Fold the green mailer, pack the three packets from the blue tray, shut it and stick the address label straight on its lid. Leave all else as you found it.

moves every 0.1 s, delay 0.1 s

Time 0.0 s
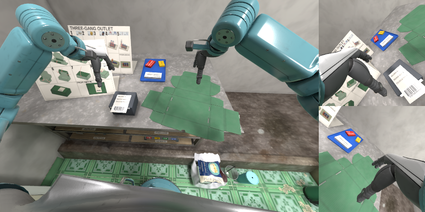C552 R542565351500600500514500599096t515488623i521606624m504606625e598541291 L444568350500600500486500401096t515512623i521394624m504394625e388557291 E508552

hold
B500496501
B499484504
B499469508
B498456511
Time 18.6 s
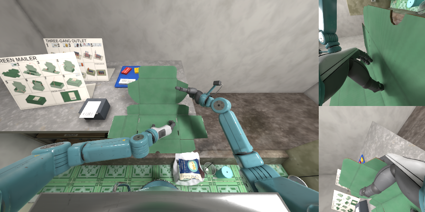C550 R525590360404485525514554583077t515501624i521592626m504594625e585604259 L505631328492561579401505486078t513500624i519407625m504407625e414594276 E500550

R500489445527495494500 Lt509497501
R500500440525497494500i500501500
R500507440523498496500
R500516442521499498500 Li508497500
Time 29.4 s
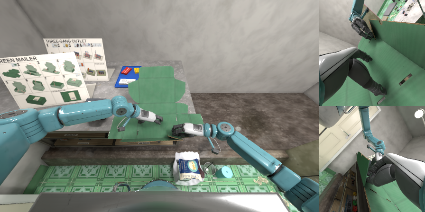C550 R522628313433573512428432513003t515538624i521556625m505556625e607596249 L488631332502597526400503499096t515511622i521400626m504393626e401568291 E500550

R514500513
R526500521 Li503509502
R535497517500500499500i500499500
R541494513500500497500
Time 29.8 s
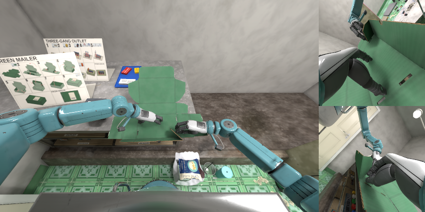C550 R529628318433573512428432513003t515538624i521557625m505556625e607595250 L488631332502597525400503500096t515511622i521400626m504393626e401568291 E500550

R544493521499500496500e515484512 Li503508502
R544493533499500496500 Lt503497500
R539495543499500495500
R531496550499500495500
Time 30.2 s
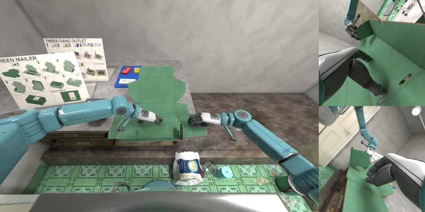C550 R547625328437577511424436513003t515538624i521556625m505556625e612589255 L488630332502597525400502499096t515511622i521400626m504393626e401568291 E500550

R519499555499500495500
R508500556499500495500
R501501549499500495500 Li503508502
R499502542499501495500
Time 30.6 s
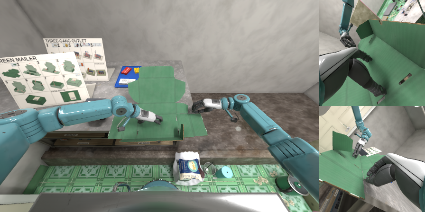C550 R554624350442581509420441514003t515538624i521556625m505556625e603585275 L488630332502597525400502499096t515510622i521399626m504393626e401568291 E500550

R496503538500502495500 Li503507502
R487503535502504493500 Li504507501
R478504530503506492500 Li504506501
R471507514501503496500
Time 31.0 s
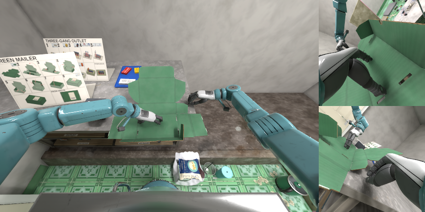C550 R551625365449585512416448516003t515538624i521556625m505556625e590577292 L488630332502597525400502499096t516510622i521399626m504393626e401568291 E500550

R469507497499499501500
R481506482498497504500e507514486
R496503472498496505500e522516477 Li503507502
R503502467499498505500 Li503508502
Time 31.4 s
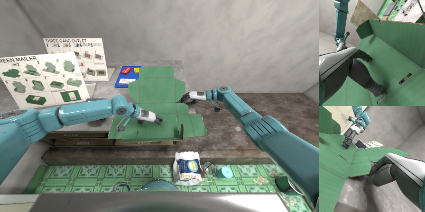C550 R541627363448585511417447515003t515538624i521556625m505556625e587580291 L488631332502597525400502499096t516510622i521398625m504393626e401568291 E500550

R502503465500499505500 Li503509502
R499502466501500505500
R495502467501500506500 Li503510502
R490502470501499507500
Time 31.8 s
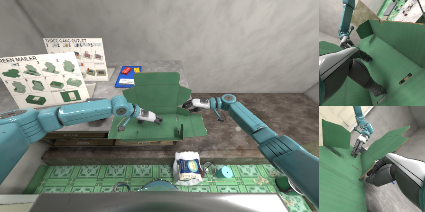C550 R540627348442581511420441514003t515538624i521556625m505556625e598587278 L488630332502597525400502499096t516510622i521399625m504393626e401568291 E500550

R484503474501499507500
R477503482501500507500 Li502511503
R472503491501500506500 Lt504497501
R471502506 Li502511502
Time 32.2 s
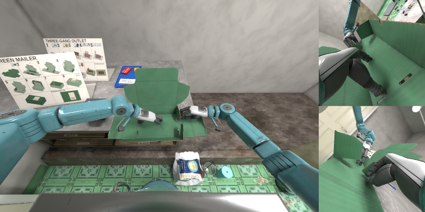C550 R533628339435575512426433513002t515538624i521555625m504555625e600593268 L488630332502597526400502499096t515511622i521399626m504393626e401568291 E500550

R473502516
R477501521 Li503509502
R481500518m499502501e483495519 Li503509502
R489500511500500500500m499503501e491496512
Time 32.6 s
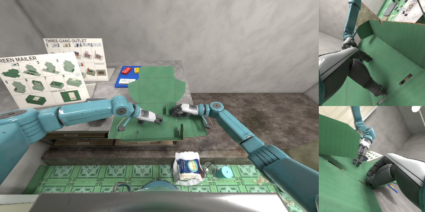C550 R522628345433573512428432512002t515538624i521555625m505554624e592595273 L488630332502597526400503500096t516511622i521400626m504393626e401568291 E500550

R499501503m499503501
R509501492
R518500484m500501501
R524501480 Li503509502
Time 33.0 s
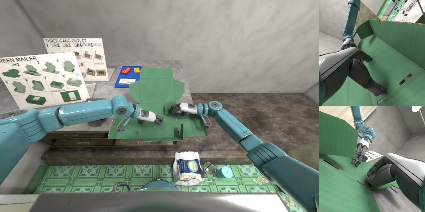C550 R523628344433573512428432512003t515538624i521555625m503557625e591594274 L488630332502597525400502500096t516511622i521400626m504393626e401568291 E500550

R527499484
R531495494499500498500m500499500
R530493503499500497500m500499499 Li503508501
R519495505
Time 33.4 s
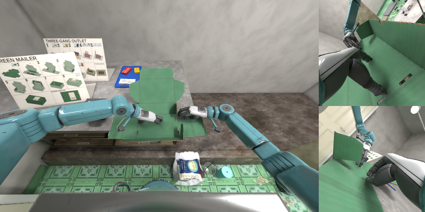C550 R535627339435575512426434513003t515538624i521555625m504557626e600594267 L488630332502597526400502500096t516511622i521400626m504393626e401568291 E500550

hold
Li503509502
hold
Li503511503
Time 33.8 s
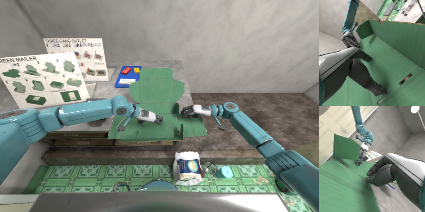C550 R538626340435575511426434513003t515538624i521555625m504556625e602592267 L488630332502597526400502500096t516511622i521399625m504393626e401568291 E500550

Li503512503
Li503511502
R500501501
hold
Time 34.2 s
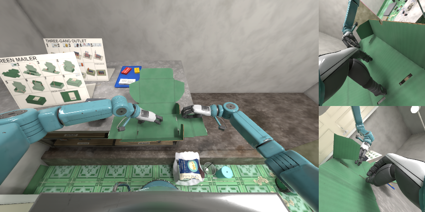C550 R538626340435575511426434513003t515538624i521555625m504556625e602592267 L488630332502597526400502500096t516511622i521400626m504393626e401568291 E500550

hold
hold
R504481498t500495500i500505500m500504500e513492497
R507462496500499498500t500490500i500511500m500510500e523484497
R501459503499495490500t500486500i500514500m500513500
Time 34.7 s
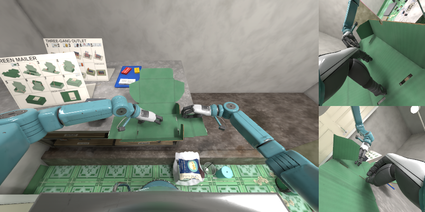C550 R538623339435575511426434513004t515537624i521556625m504557625e603591267 L488630332502597525400503499096t516511622i521400625m504393626e401568291 E500550

R491468514498490481500 Li502511502
R483480524498487475500
R478489529498485471500
R476494530498485470500
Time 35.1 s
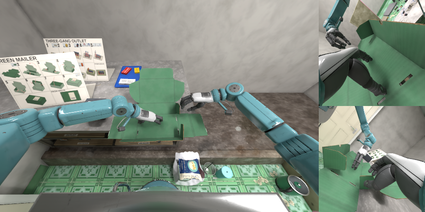C550 R536610344454589503411454504030t515524624i521569625m504569625e605580279 L488630332502597526400503499096t516511622i521400626m504393626e401568291 E500550

R477495529499486471500
R486496518500491481500
R495498507500497493500
hold
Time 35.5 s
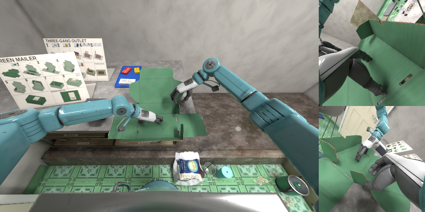C550 R529608354490599496401490487031t515524624i521570625m504570625e588566299 L489630332502597525400502500096t516510622i521400625m504393626e401568291 E500550

Lt503498500
hold
R500503500t500505500i500496500m501496500
R500510494500501499500t500506500i500495500m501495500
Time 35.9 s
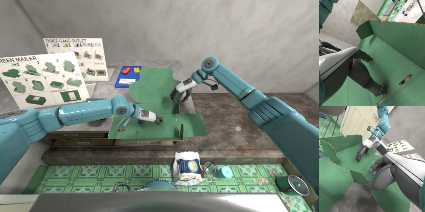C550 R529608354491599496401490487031t515524624i521570625m504570625e587566299 L488630332502597525400503500096t516511622i521400625m504393626e401568291 E500550

R499518489500502499500m500495500
R499521486500502499500t500505500i500495500m500495500
R499522484t500504500i500495500m500495500
R500522483t500504500i500495500m500495500 Li503511503
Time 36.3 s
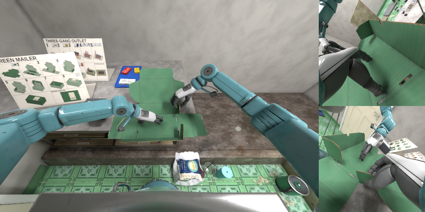C550 R529615349492600496401492489019t515530624i521564625m504564625e590570296 L488630332502597525400503500096t516511622i521400625m504393626e401568291 E500550

R500520485t500504500i500495500m500495500e510508490
R500512491t500504500i500495500m500495500 Li503510502
R500504498t500504500i500495500m500495500
Rt500505500i500495500m500495500 Li503508502
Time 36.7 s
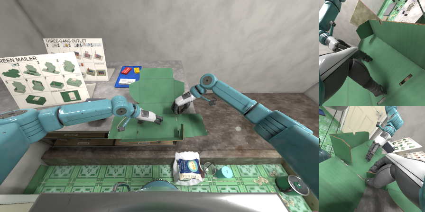C550 R529621344492600496401492489008t515535624i521558626m504558625e594574292 L488630332502597526400503500096t516510622i521401626m504393626e401568291 E500550

Rt500505500i500494500m500495500 Li503508502
Rt500505500i500494500m500495500
Rt500502499i500498499m500499499 Li503508501
Rt501515494i499491496m500496497 Li504507501
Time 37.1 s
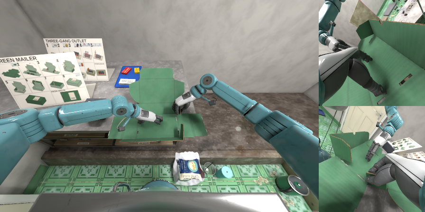C550 R529621344492600496401492489000t515538625i521553626m504553626e594574292 L488630332502597526400502499096t516510622i521400626m504393626e401568291 E500550

Rt503526488i498484491m501492495 Li504506501
Rt504532484i498483490m501490495
Li503507502
Rt505531485i502480490m500489495 Li503508502
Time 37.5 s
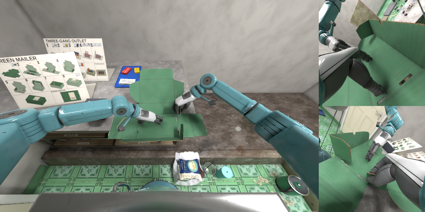C550 R529621344492600496401492489000t515540624i519552625m505553625e594574292 L488630332502597525400502499096t516510622i521400625m504393626e401568291 E500550

hold
R500501499500501499500
R497505494506506494500
R493509487513512490500
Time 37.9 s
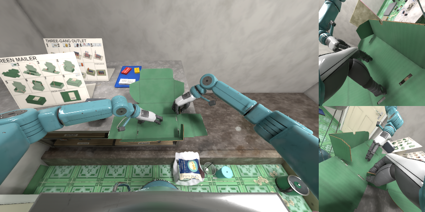C550 R529621344492600496401492489000t515540624i520552625m504553625e594574292 L488630332502597525400502499096t516510622i521400626m504393626e401568291 E500550

R491513485516517490500
R490515487515520493500 Li503509502
R490515490513522496500
R490515493511523499500
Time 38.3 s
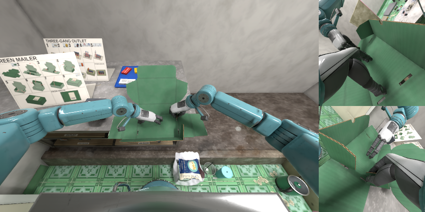C550 R525625339508598519401505515000t515540624i520552625m504553625e601576286 L488630332502597526400502499096t516510622i521400626m504393626e401568291 E500550

R490513497508523501500
R491512499506521502500
R495512500503514501500
R499514500
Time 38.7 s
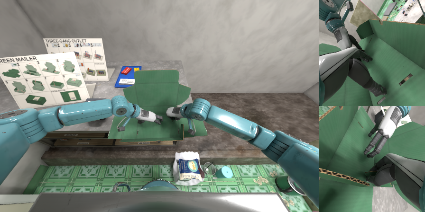C550 R522629338514595528410500544000t514540624i520552625m504552625e600584280 L488630332502597526400502499096t516510622i521400626m504393626e401568291 E500550

R501512500
hold
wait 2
L497505497t500486504i501508502m500506500
L497498497t499487503i500505500
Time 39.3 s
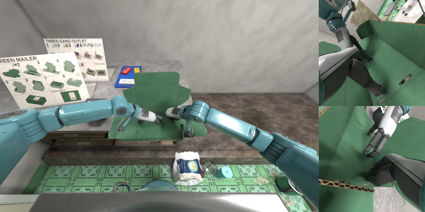C550 R521630339514595529411499546000t514540624i520551625m504552625e599586279 L488630332502597526400502499096t516510622i521400626m504393626e401568291 E500550

L498491499t499489502i500504500
L499486501i500501499m500504500
L499482500499499499500i500501499m500504500
L497481498498499497500t500498500i500503500m500504500
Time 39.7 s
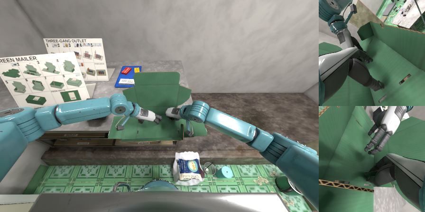C550 R521629338514595529411499546000t514539624i520551625m504552625e599586279 L487627331500597525400500500080t515497625i521405626m504399626e400566291 E500550

L492483495497497493500t500497500i500504500m500505500
L488485492496496489500t500497500i500504500m500505500
L484487490494495487500t500497500m500505500
L483487489494495486500t500497500i500504500m500505500
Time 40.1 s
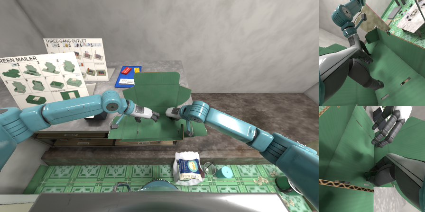C550 R521629338514595529411499546000t514539624i520551625m504552625e599586279 L485619329509597521401510495073t515495625i521409626m504405625e394564287 E500550

L483487488494495486500t500497500i500504500m500505500
L484488488494495486500t500497500i500504500m500505500
L484489487494495486500t500497500i500504500m500505500
L483490485495495487500t500497500i500504500m500505500
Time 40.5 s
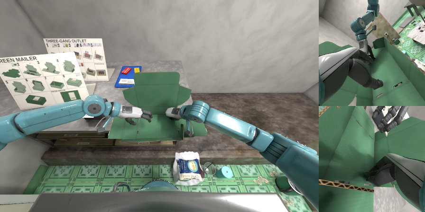C550 R521630338514595529411499546000t514539624i520551625m504552625e599586279 L478613323527595514405529486065t515492625i521413626m504411625e384563277 E500550

L483492481496496489500t500497500i500504500m500505500
L484495478497497491500t500497500i500504500m500505500
L486499475499499494500t500497500i500505500m500505500
L488502474500500496500t500497500i500505500m500505500
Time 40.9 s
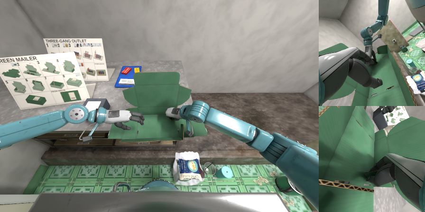C550 R521630338514595529411499546000t514539624i520551625m504552625e599586279 L472609315542590511412543479056t515489625i521418626m505417626e376561264 E500550

L488503474500500496500t500497500i500505500m500505500
L488503474500500496500t500496500i500505500m500505500
L488503473500500497500t500496500i500506500m500505500
L488503474501500497500t500496500i500506500m500505500
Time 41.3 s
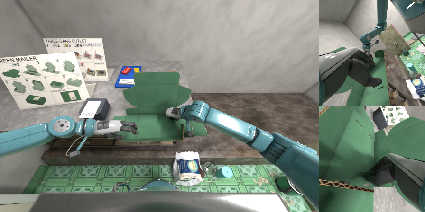C550 R521630338514595529411499546000t514539624i520551625m504552625e599586279 L467610303547587512415548479047t515485625i521424626m505423626e371558252 E500550

L488505475501501497500t500496500i500506500m499505500
L489509478501501497500t500495500i500506500m499505500
L491515485t500495500i500506500m500506500
L493521492500500499500t500495500i500506500m500506500
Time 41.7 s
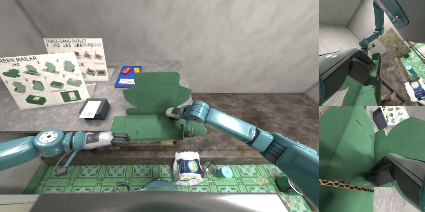C550 R521630339514595529411499546000t514539624i520551625m504552625e599586279 L462612292551585513417552480036t515481625i521431626m504429626e368553243 E500550

L495523497t500495500i500506500m500506500
L496524501t500495500i500506500m500506500
L496524503t500494500i500506500m500506500
L497522503t500494500i500506500m500506500e505519495
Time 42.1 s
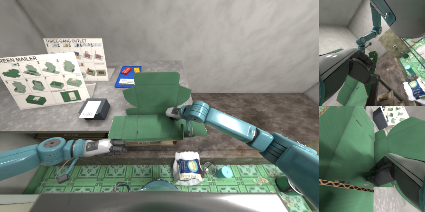C550 R521629338514595529411499546000t514540624i520551625m504552625e599586279 L459621290552585513418553480023t515475625i521438626m504436626e368557242 E500550

L498515502t500494500m500506500
Lt500494500
Lt500494500
Lt500494500
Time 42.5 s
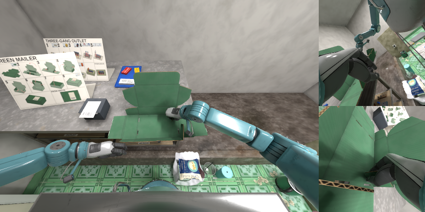C550 R521629338514595529411499546000t514539624i520550625m504552625e599586279 L459627290552585513418553480010t516468625i521444626m504443626e370562240 E500550

Lt500489496i500507497m500504498
Lt499498500i500501500m500501500
Li500499500
L500500502
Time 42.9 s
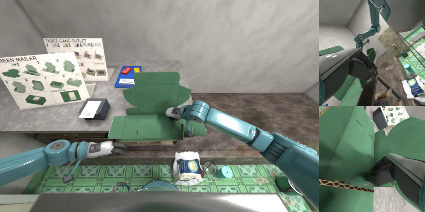C550 R521629338514595529411499546000t514539624i520551625m504552625e599586279 L459627290551585513418553480000t515459623i521447624m504446625e370562240 E500550

Lt500501500m500499500
L500501502
hold
hold
L498501514500500499500
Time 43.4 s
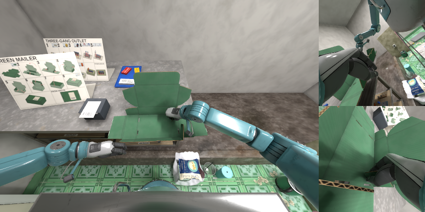C550 R521629338514595529411499546000t514539624i520550625m504552625e599586279 L459627291551585513418553480003t515462624i521444625m504444625e370562240 E500550

L496501528500500497500e507516505
L496501534501500496500
L497502534501500496500
L500502533501500495500
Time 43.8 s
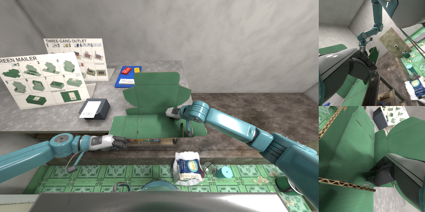C550 R521630339514595529411499546000t514539624i520551625m504552625e599586279 L457627299554583514420556480003t515462624i521444625m504444625e372568243 E500550

L504502533501500494500
L510502531501500494500
R502512499 L517502527502500494500e521527513
L523503519502499494500
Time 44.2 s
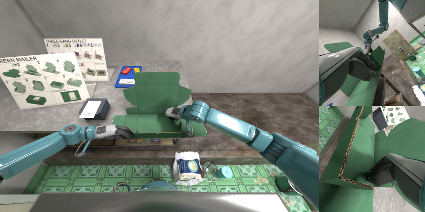C550 R521630339514595529411499546000t514540624i520551625m504552625e599586279 L459628312561578515425563482003t515462624i521444625m504445625e379577249 E500550

L528503510501499495500
L529502499
L528501489
L525501484500500500500
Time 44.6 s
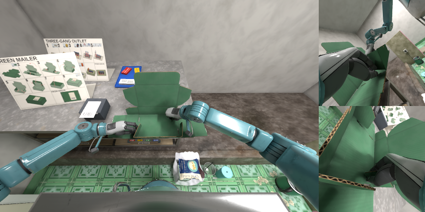C550 R521630339514595529411499546000t514539624i520551625m504552625e599586279 L470628317566573516429568483002t515462624i521446625m504444625e386586251 E500550

L520501484
L511501490i501498501
L502501498
L489501510i501500500e498497505
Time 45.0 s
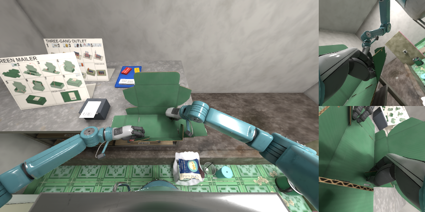C550 R521630339514595529411499546000t514539624i520551625m504552625e599586279 L478628311566573517429568483003t513462624i521444625m504444625e387588250 E500550

L476500519t503500501i500501500e496494508
L464497518500500501500
L458495512499500503500
L455493517497500509500
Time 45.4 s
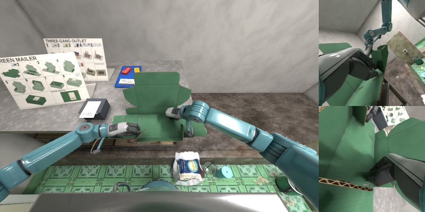C550 R521630338514595529411499546000t514539624i520551625m504552625e599586279 L470627316566573516429568483003t515462625i522444626m504444625e385585251 E500550

L455492528496500514500
L458492541496500517500t499500499
L464494548496500516500e503482536
L476498555497500512500e515492543
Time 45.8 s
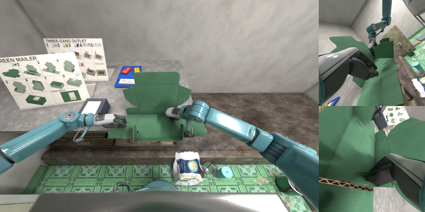C550 R521630339514595529411499546000t514540624i520551625m504552625e599586279 L450625327552584513418554480002t516462625i522444626m504444625e380576257 E500550

L489501557498500507500
L506504549499499503500
L519505536
L526506514500499501500
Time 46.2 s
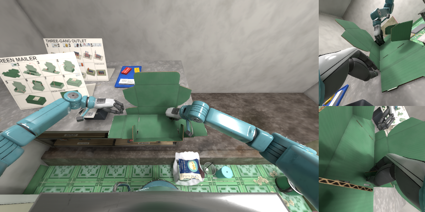C550 R521630339514595529411499546000t514539624i520551625m504552625e599586279 L444624346543590510413544479002t515462624i522444626m504444625e390575275 E500550

L526506494500498501500
L518505479
L510503471500500501500e481497479
L512502470500500500500
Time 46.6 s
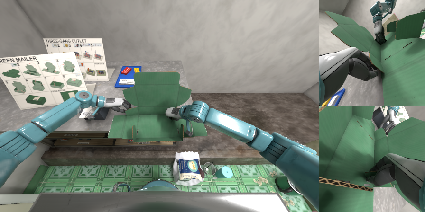C550 R521630339514595529411499546000t514539624i520551625m504552625e599586279 L454627348541591511413542477002t515462624i521445626m504444625e392577275 E500550

L519502474501500497500
L525503479502500494500i499499499
L529502485502500492500
L532502494502501492500
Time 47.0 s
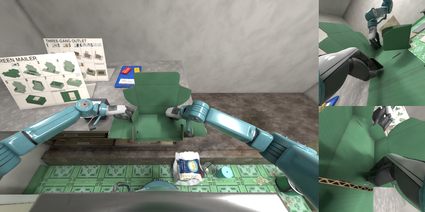C550 R521629339514595529411499546000t514539624i520551625m504552625e599586279 L461627337544589512414546477002t515462624i521445625m504444625e387578268 E500550

L532503503502501494500
L528503511501500495500
L521502514501500496500i501501501
L512500511
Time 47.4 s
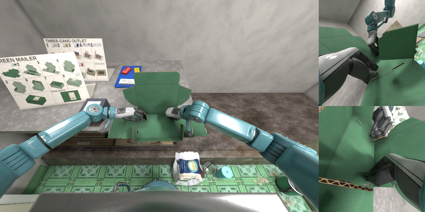C550 R521629339514595529411499546000t514539624i520551625m504552625e599586279 L473628336552584514418554479002t515462624i520444625m504445625e393584269 E500550

L503500504m500498501
L492500495499500502500e490493497
L482500489499500503500e482489491
L474500490499500504500
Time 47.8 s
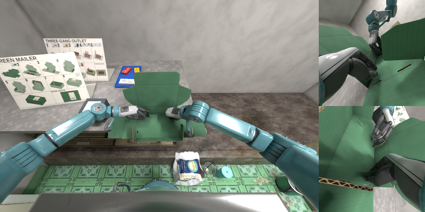C550 R521629339514595529411499546000t514539624i520551625m504552625e599586279 L476627338553583514419555479003t515462624i521445626m504444626e395584271 E500550

L471499495498500505500
L470496502498500506500
L471493508498500506500m500501500
L481495508
